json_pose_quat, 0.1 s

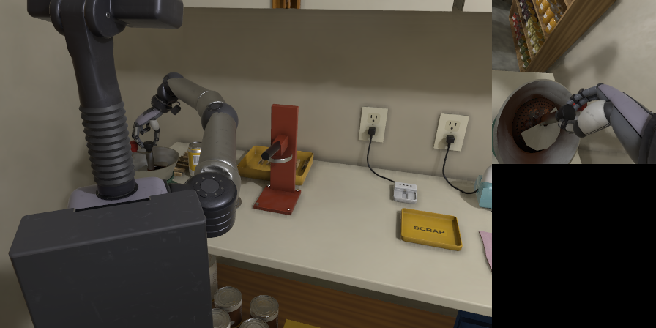R 611 -73 188, 0 0 -100, 9 100 0, 25, tips 13 20 104, 20 58 106, 5 58 105, -9 36 47. Base. Camera -572 -48 671, 86 -25 -44, -28 -96 -2
{"arm": {"position": [0.611, -0.073, 0.188], "rotation": [0.000, 0.046, 0.999, 0.001], "gripper": 0.025, "thumb": [0.013, 0.020, 0.104], "index": [0.020, 0.058, 0.106], "middle": [0.005, 0.058, 0.105], "ring": [-0.009, 0.036, 0.047]}, "base": [0.000, 0.000, 0.000]}

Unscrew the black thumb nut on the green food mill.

{"arm": {"position": [0.611, -0.074, 0.188], "rotation": [0.000, 0.090, 0.996, 0.002], "gripper": 0.027, "thumb": [0.013, 0.018, 0.104], "index": [0.020, 0.059, 0.106], "middle": [0.004, 0.059, 0.105]}}
